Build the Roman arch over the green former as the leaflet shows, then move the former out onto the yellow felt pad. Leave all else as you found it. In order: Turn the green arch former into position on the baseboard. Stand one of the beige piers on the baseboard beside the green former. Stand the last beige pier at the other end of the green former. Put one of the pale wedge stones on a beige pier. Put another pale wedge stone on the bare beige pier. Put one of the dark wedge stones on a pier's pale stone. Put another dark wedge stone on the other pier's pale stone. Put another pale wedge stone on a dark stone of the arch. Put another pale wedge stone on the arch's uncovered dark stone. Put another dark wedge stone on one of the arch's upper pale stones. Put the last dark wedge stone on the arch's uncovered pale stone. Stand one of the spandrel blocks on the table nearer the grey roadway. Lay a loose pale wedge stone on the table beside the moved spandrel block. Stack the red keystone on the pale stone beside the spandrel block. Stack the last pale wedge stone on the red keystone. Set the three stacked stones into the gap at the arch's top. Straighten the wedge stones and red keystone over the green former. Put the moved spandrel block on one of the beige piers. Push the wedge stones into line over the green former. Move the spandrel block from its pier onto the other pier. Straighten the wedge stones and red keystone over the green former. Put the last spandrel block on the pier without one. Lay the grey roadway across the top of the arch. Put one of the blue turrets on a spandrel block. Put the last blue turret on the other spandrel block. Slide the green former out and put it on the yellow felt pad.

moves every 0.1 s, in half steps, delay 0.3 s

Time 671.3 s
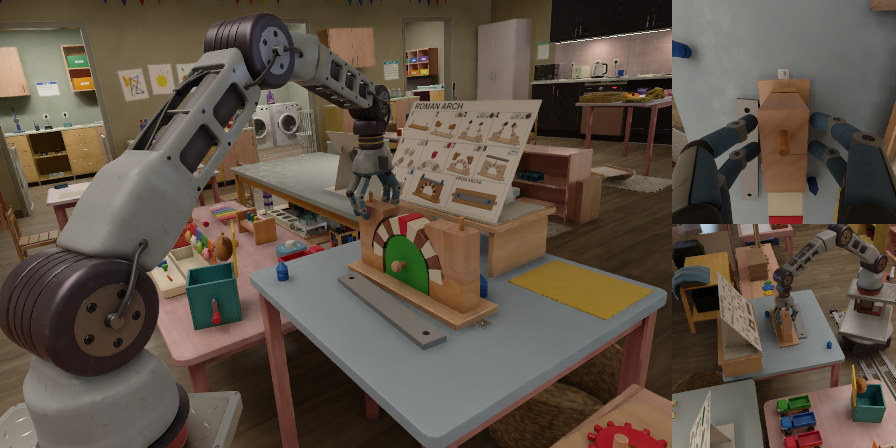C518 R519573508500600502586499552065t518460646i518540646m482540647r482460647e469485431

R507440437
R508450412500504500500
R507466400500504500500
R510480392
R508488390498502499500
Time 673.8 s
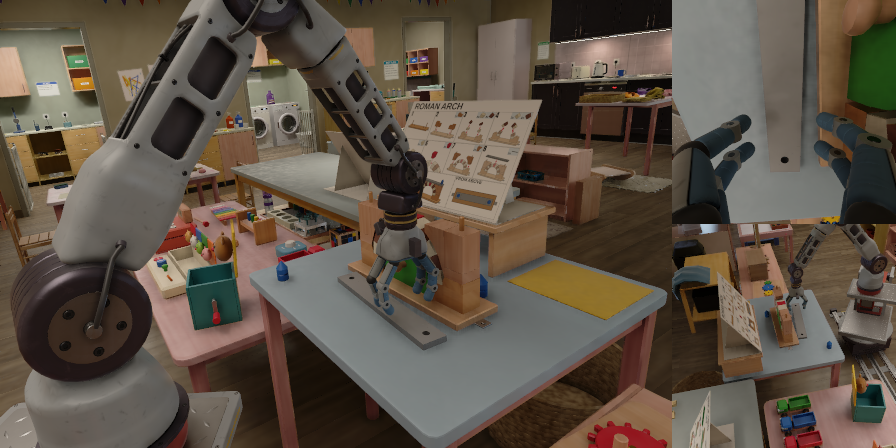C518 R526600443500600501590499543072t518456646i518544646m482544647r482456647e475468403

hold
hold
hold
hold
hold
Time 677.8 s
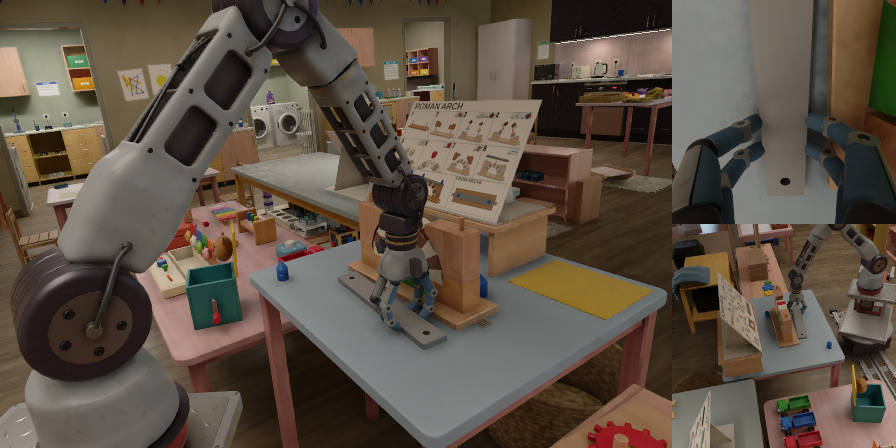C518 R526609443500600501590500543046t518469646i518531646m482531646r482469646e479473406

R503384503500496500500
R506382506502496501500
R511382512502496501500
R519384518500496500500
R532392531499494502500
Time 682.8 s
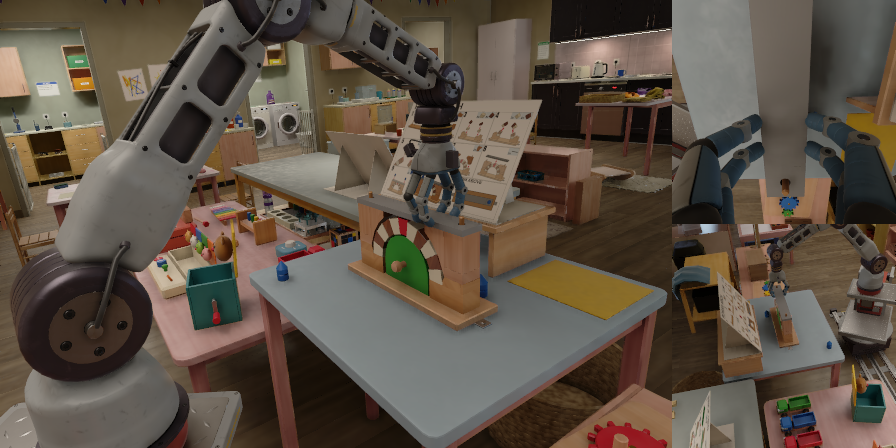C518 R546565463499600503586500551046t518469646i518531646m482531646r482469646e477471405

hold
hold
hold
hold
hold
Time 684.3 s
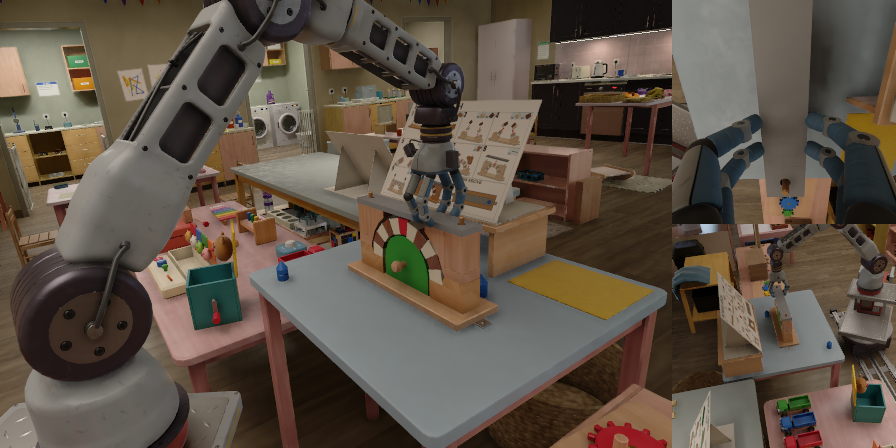C518 R546565463499600503586500551046t518469646i518531646m482531646r482469646e477471405

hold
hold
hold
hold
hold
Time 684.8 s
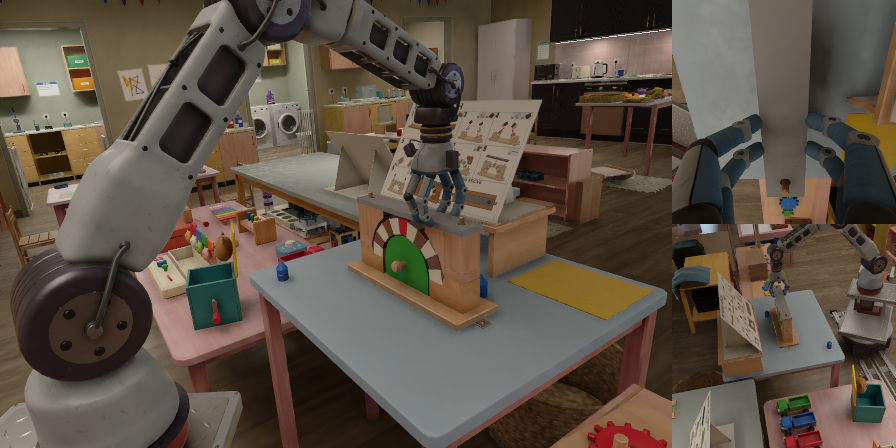C518 R546565463499600503586500551046t518469646i518531646m482531646r482469646e477471405

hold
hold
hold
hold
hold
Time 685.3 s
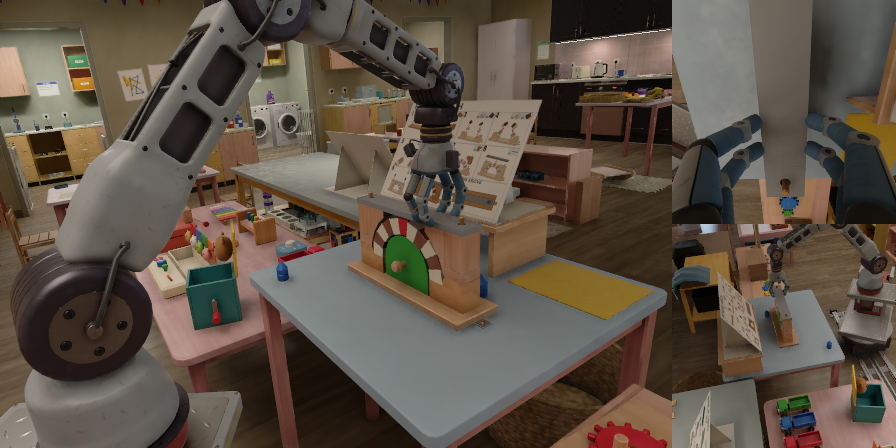C518 R546565463499600503586500551046t518469646i518531646m482531646r482469646e477471405

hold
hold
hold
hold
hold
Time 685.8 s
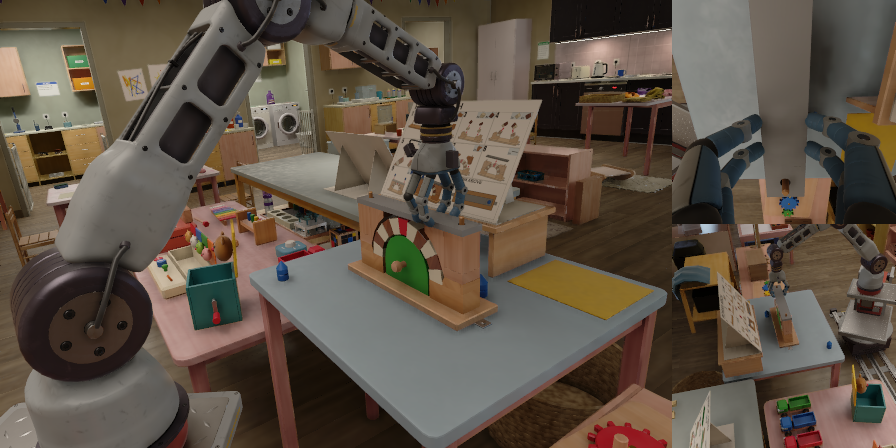C518 R546565463499600503586500551046t518469646i518531646m482531646r482469646e477471405

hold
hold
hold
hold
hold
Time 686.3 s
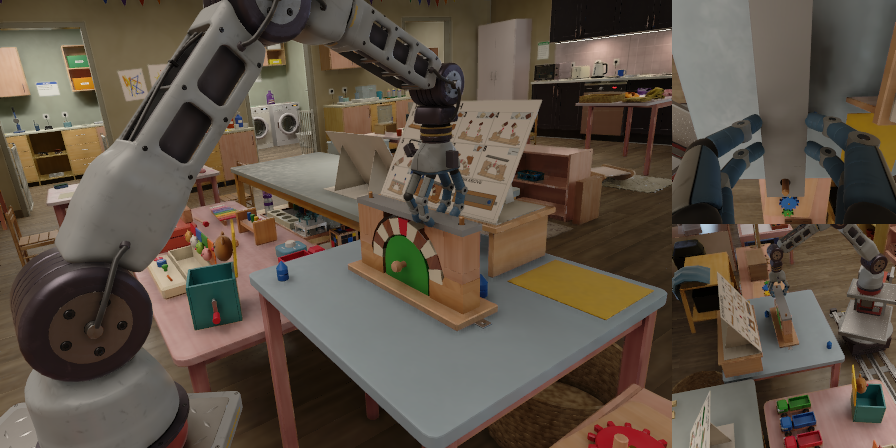C518 R546565463499600503586500551046t518469646i518531646m482531646r482469646e477471405

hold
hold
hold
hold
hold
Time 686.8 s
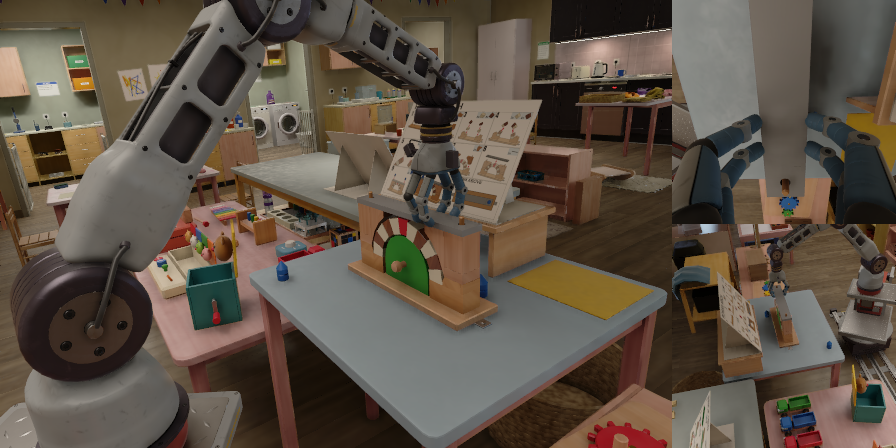C518 R546565463499600503586500551046t518469646i518531646m482531646r482469646e477471405

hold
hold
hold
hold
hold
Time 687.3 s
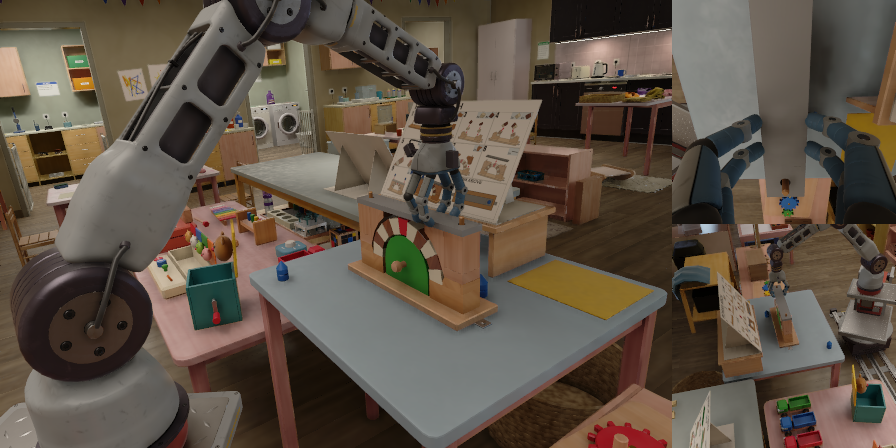C518 R546565463499600503586500551046t518469646i518531646m482531646r482469646e477471405

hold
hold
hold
R500502500t500522493i500469490m500469490r500531490
R500502500500500500500t500508498i500489498m500489498r500511498
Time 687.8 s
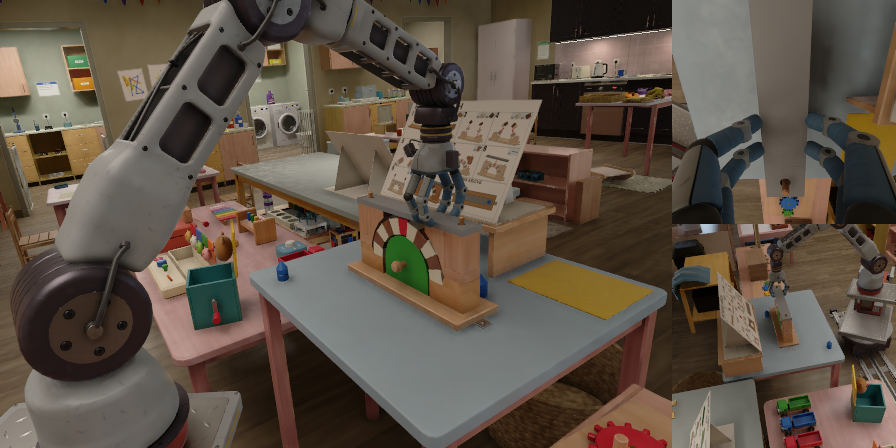C518 R546565463499600503586500551046t518469646i518531646m482531646r482469646e477471405

Rt500499500i500500501m500500501r500500501
Ri500501500m500501500r500499500
hold
Rt500499500r500500499
Rt500498500i500502500m500502500r500498500
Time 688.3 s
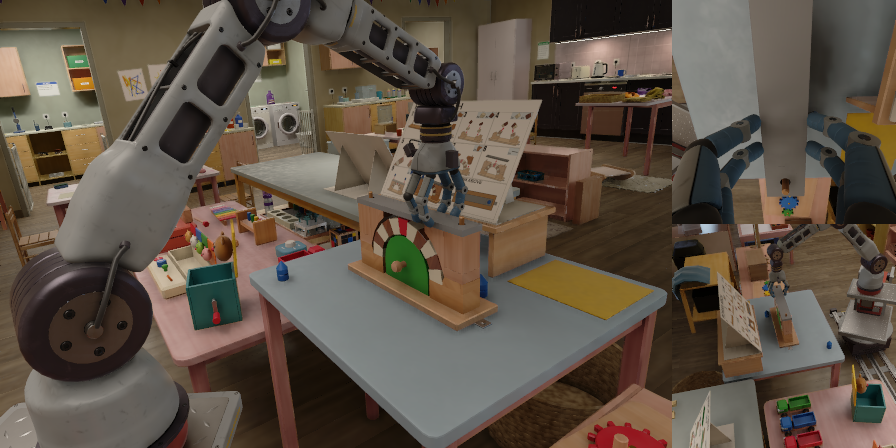C518 R546565463499600503586500551051t518467646i518534646m482534646r482467646e477471405

Rt500493500i500506500m500506500r500493500
Rt500490500i500511500m500511500r500488500
R500494500i500509500r500491500
R498474501500502500500m500505500
R490456505500506500500
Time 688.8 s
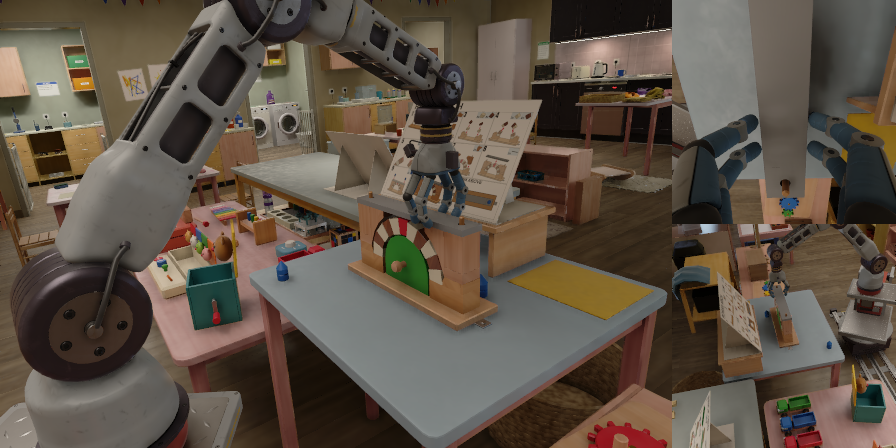C518 R546566463499600503586500551063t518460646i518539646m482539646r482461646e478471405

R462450522500516500500
R432456538500524500500
R409472552498528499500
R402494556498530499500
R399512557499530502500
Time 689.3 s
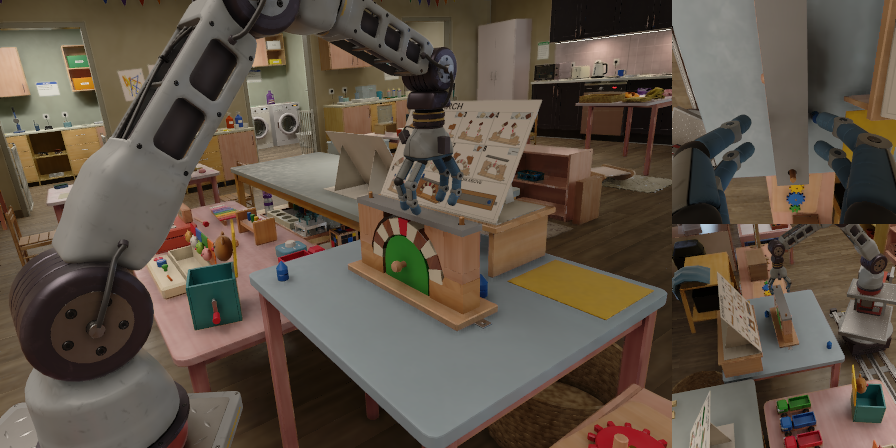C518 R539556467499600503591500542072t518456646i518544646m482544646r482456646e472467405

R400516555499530502500
R399520557500530500500
R399520557500530500500
R399522557500530500500
R399522557499532502500
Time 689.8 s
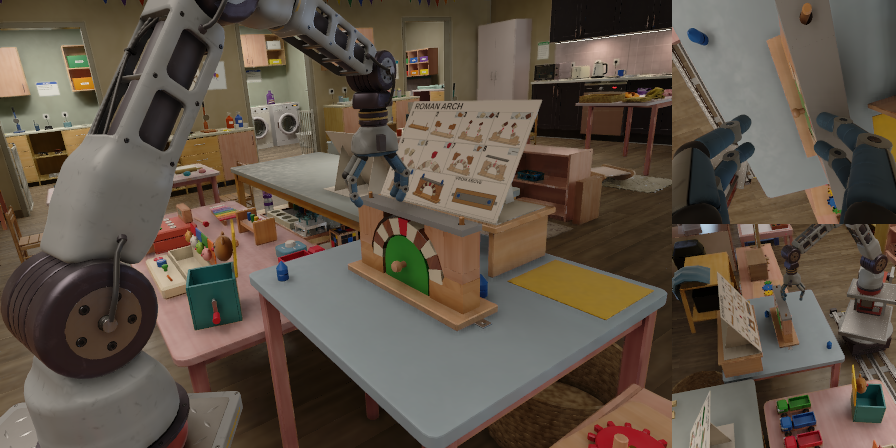C518 R513558481500600502599500517072t518456646i518544646m482544646r482456646e459463409

R399522557499530502500
R402522556500530500500
R402528556500530500500
R404536554500530500500
R410552550499530502500
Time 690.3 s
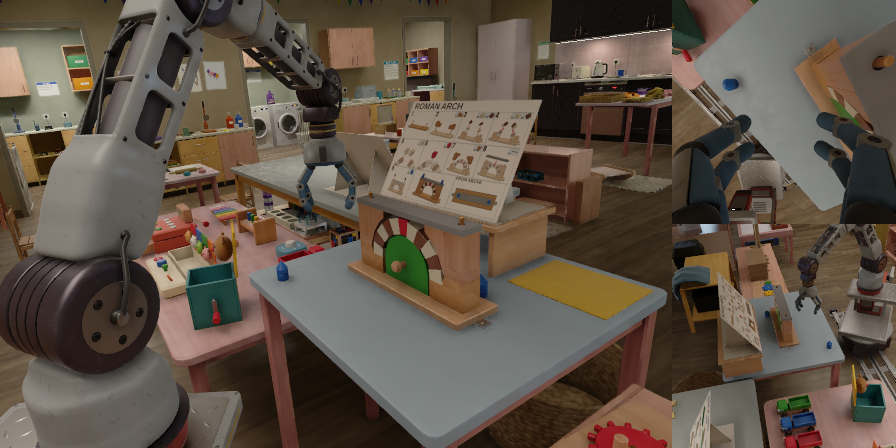C518 R487564496500600501599500489072t518456646i518544646m482544646r482456646e449464416

R418566544500530500500
R435580537500530500500
R452588527500528500500
R472584517502524501500
R484572510502520501500
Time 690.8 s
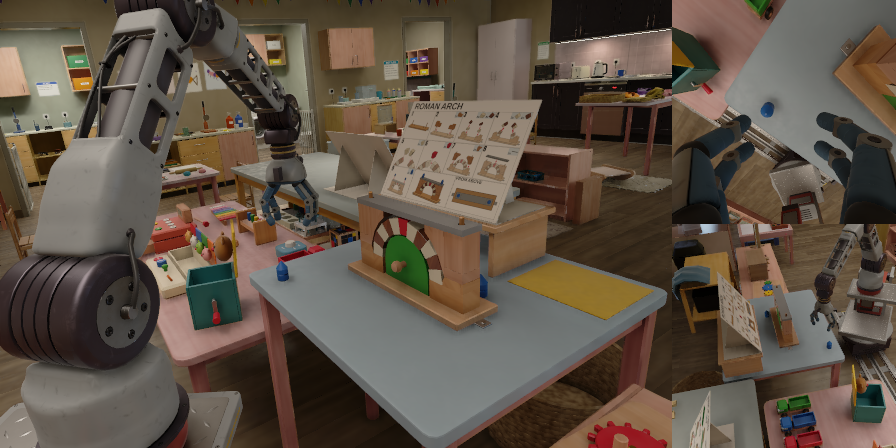C518 R465578508500600501593500463072t518456646i518544646m482544646r482456646e442470428

R493552504500512500500
R498536499500506500500
R501518498
R502508501500502500500
hold
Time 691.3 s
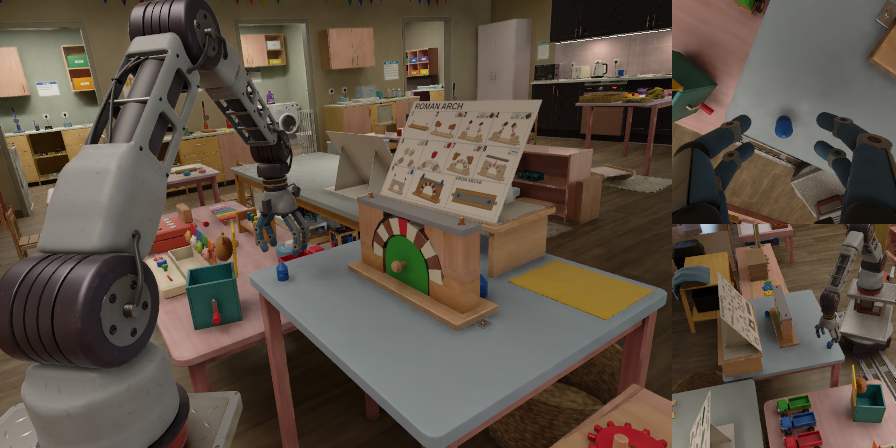C518 R460595510500600501587500450072t518456646i518544646m482544646r482456646e442477435

R500502500
hold
hold
hold
hold
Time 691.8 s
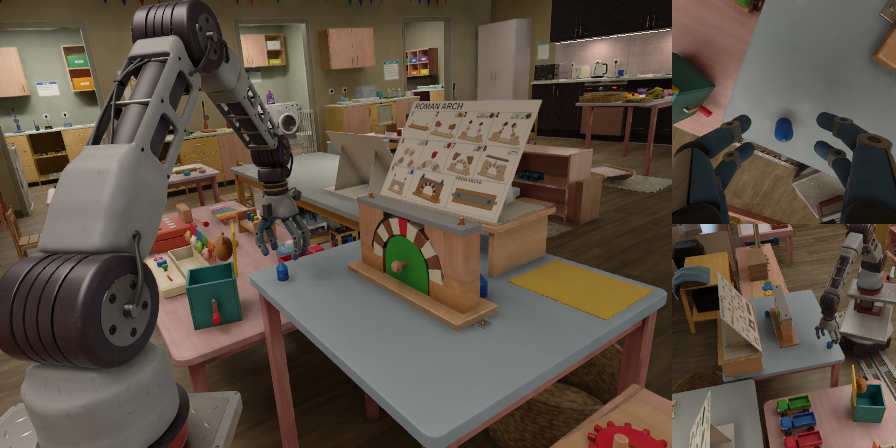C518 R460596510500600501586500449072t518456646i518544646m482544646r482456646e442477436

hold
hold
hold
hold
hold
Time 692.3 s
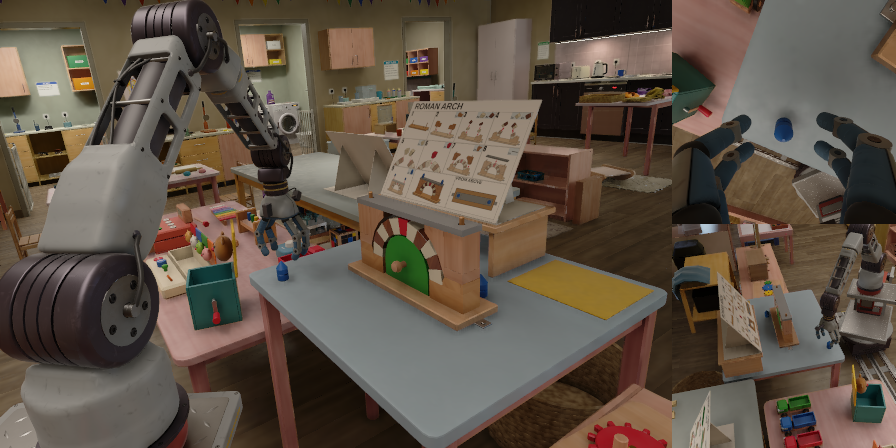C518 R460596510500600501586500449072t518456646i518544646m482544646r482456646e442477436

hold
hold
hold
hold
hold
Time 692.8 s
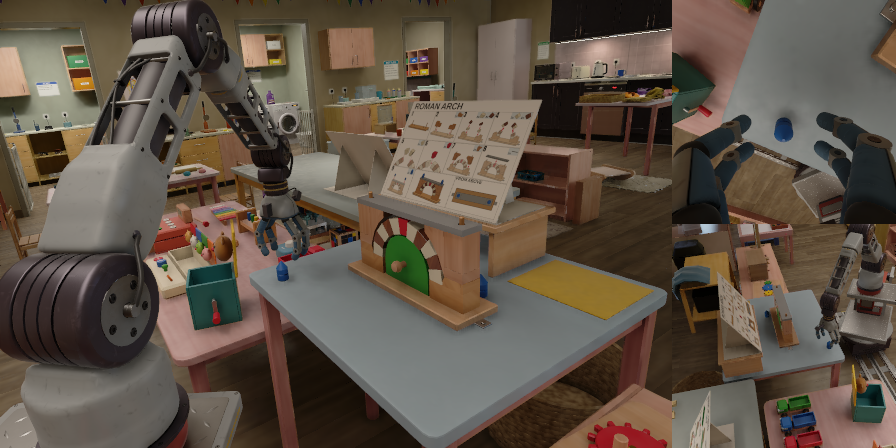C518 R460596510500600501586500449072t518456646i518544646m482544646r482456646e442477436

hold
hold
hold
hold
R500502500t501501500i500499500m500499500r500501500
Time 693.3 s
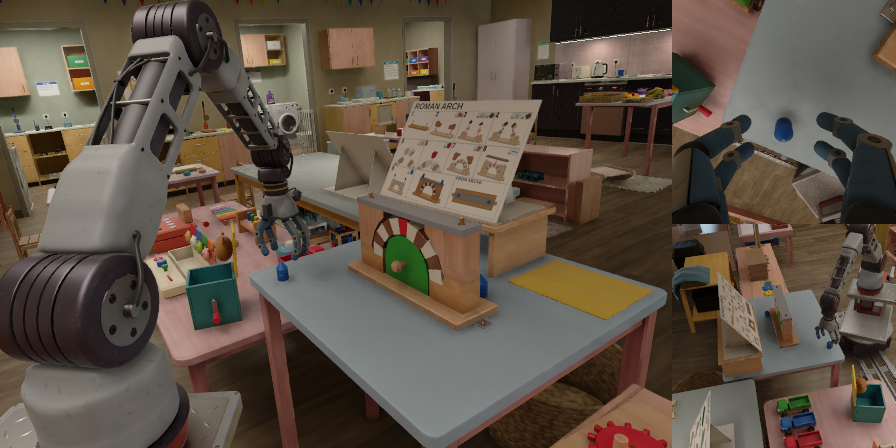C518 R460596510500600501586500449072t518456646i518544646m482544646r482456646e442477436

R500514500t501504500i500496500m500496500r500504500
R500528500t500508500i500492500m500492500r500508500
R500538500t500510500i500490500m500490500r500510500
R500540500t500511500i500489500m500489500r500511500
R499534502t500511500i500489500m500489500r500511500
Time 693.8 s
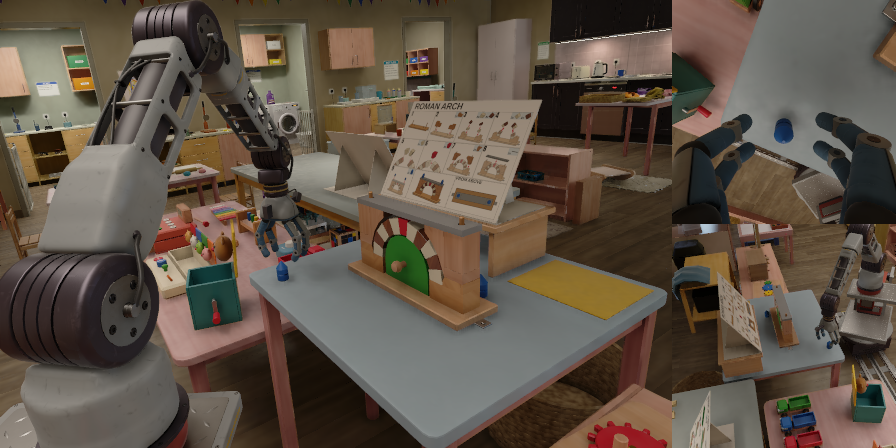C518 R460598510500600501586500449065t519460646i518541646m482540646r482459646e442478437

R500528500t500511500i500488500m500488500r500512500
R500516500502500501500t500511500i500488500m500488500r500511500
R500510500t500502500i500497500m500497500r500503500
R500504500t500511497i500484495m500484495r500516495
Rt500501500i500498500m500498500r500502500
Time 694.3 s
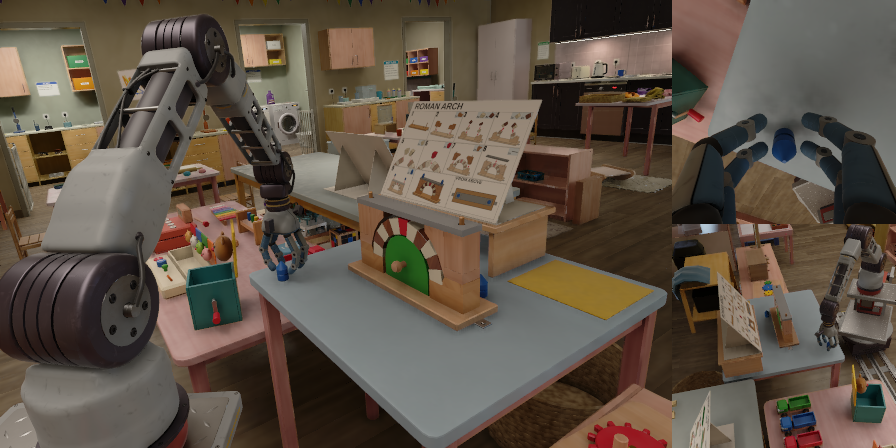C518 R460606510500600501586500449030t519478646i518524646m482523646r482476646e443482440

Rm500498500r500501500
Rt500506498i500490497m500484495r500516495
Rt500518492i500474488m500470486r500529487
R500498500t500520490i500472485m500467483r500533484
R500482500t500509496i500487493m500472487r500528487
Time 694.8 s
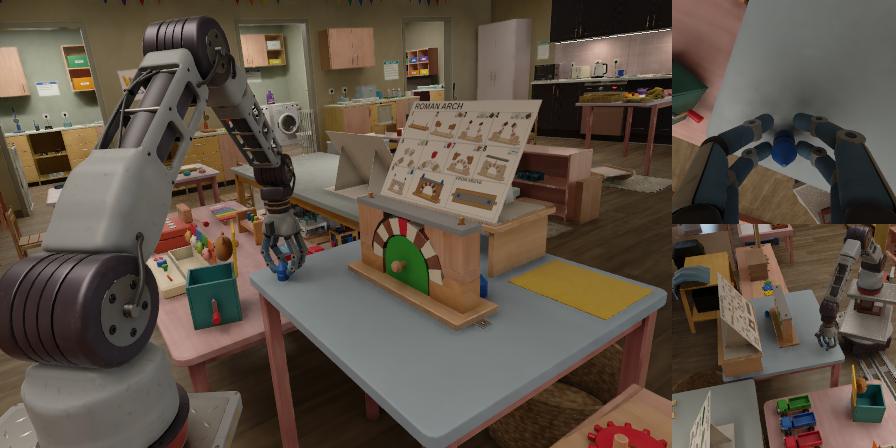C518 R460607510500600501586501449018t519483645i518516645m482520646r482479646e443482440

R502460501t500490505i500515507m500499501r500503501
R510434501t500489505i500516507
R522416503m500498501r500504501
R539408501i500506502r500505500
R554410502m500495499r500505499
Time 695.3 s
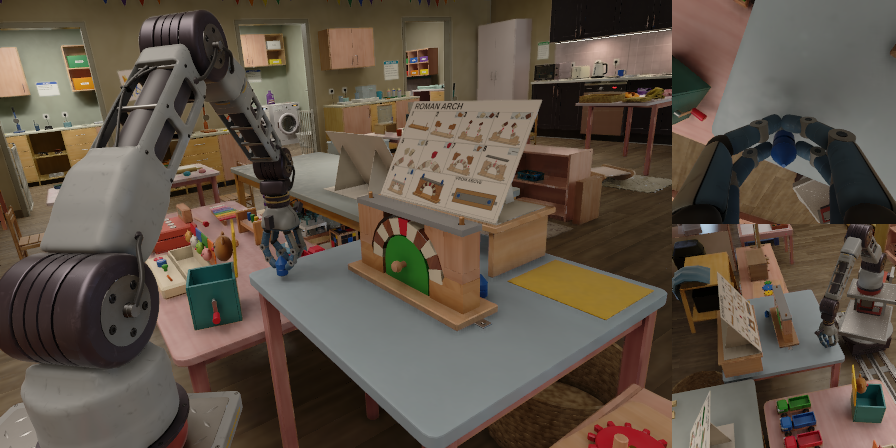C518 R461600510500600501586501449011t519485645i518512645m482521647r482479647e443479437

R568416504r500506499
R574424506m500494498r500506498
R582430506m500493498r500507498
R586434505
R588438506m500492498r500507497
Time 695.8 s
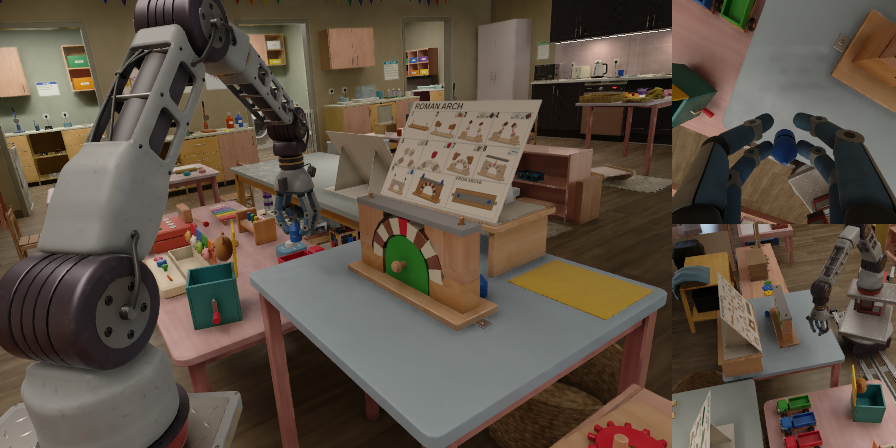C518 R475577511500600501586501449021t519482646i518518647m482521648r482480648e447473430

R588438506m500491498r500508497
R588440506m500491497
R591442505m500490497r500508497
R586446505r500509497
R582454506m500490497
